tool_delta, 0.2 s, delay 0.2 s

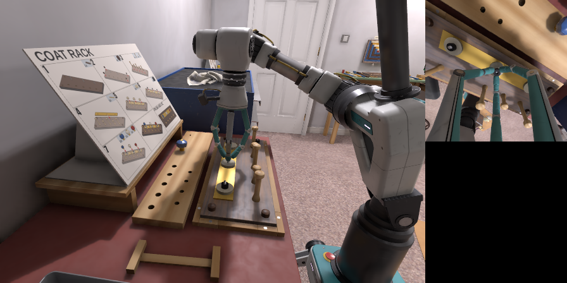R 55 307 565, 0 100 0, 14 0 99, 13, tips 0 -11 199, 12 7 199, -11 7 199. Base. Camera 362, 1 42 91, 100 -3 0

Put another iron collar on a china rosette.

R500500512500500500487t500505499i491496497m507497498
